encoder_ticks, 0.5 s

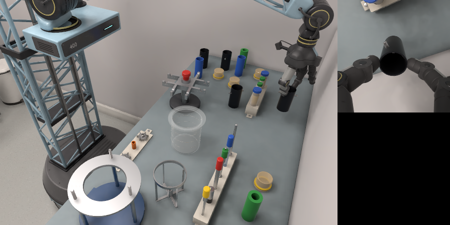R joints -16 69 2 41 -2 69 -51, 950 271 169, 0 0 -100, 36 93 0, 43, tips 0 -35 176, 30 108 169, 0 31 178, -30 106 172. Torso joints 608. Base. Camera 977 -676 746, -39 65 -65, 86 51 0
1863,2834,2069,2518,2029,2838,1464,43,0,-35,176,30,108,169,0,31,178,-30,106,172,608,0,0,2048

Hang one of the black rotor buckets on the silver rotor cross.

1848,2653,2057,2774,2042,2768,1468,28,0,-26,174,30,96,176,0,16,174,-30,107,170,608,0,0,2048
